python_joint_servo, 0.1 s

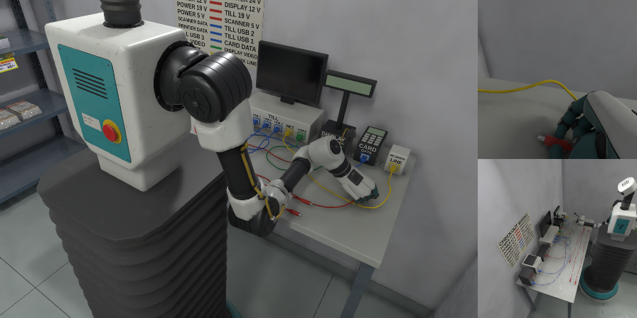R joints 7 10 86 -33 -78 114, 463 -419 8, 46 -10 -88, -21 -98 0, 0, tips 18 35 106, 19 56 108, 7 45 63, -10 42 57, -22 42 51. Torso joints 433. Base. Camera -403 -494 695, 69 43 -59, 55 -84 3
arm.servo_j([0.127, 0.173, 1.502, -0.575, -1.360, 1.994])
arm.gripper.move(0.000)
arm.move_thumb(0.018, 0.035, 0.106)
arm.move_index(0.019, 0.056, 0.108)
arm.move_middle(0.007, 0.045, 0.063)
arm.move_ring(-0.010, 0.042, 0.057)
arm.move_little(-0.022, 0.042, 0.051)
torso.move(0.433)
base.move(0.000, 0.000, 0.000)

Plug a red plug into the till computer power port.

arm.servo_j([0.150, 0.210, 1.578, -0.554, -1.495, 2.004])
arm.move_thumb(0.019, 0.042, 0.103)
arm.move_index(0.020, 0.048, 0.104)
arm.move_ring(-0.011, 0.043, 0.056)
arm.move_little(-0.021, 0.041, 0.052)
